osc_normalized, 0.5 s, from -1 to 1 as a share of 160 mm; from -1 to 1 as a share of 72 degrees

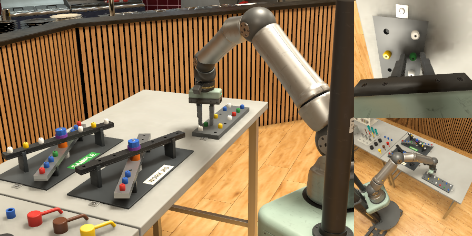R 642 -54 834, 0 0 -100, 79 62 0, 30. Base. Camera -646 965 1422, 78 -54 -33, -58 -81 -4

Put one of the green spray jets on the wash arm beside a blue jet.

[0.002, 0.000, -0.019, 0.000, 0.000, 0.000, 1.00, 0.000, 0.000, 0.000]
